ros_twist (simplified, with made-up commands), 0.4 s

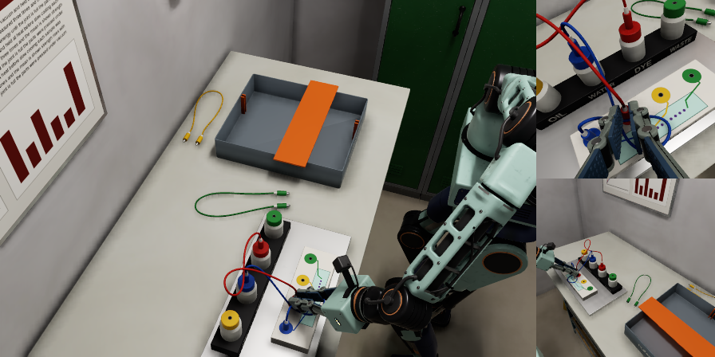R 347 487 74, 68 -24 -69, -32 -95 0, 12. Base. Camera 218 1066 1105, 22 -63 -74, -94 -33 0

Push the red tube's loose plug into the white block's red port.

twist: {linear: {x: -0.004, y: 0.001, z: 0.006}, angular: {x: 0.00, y: 0.01, z: 0.00}}
gripper: {position: 0.022}
cmd_vel: {linear: {x: 0.000, y: 0.000}, angular: {z: 0.000}}
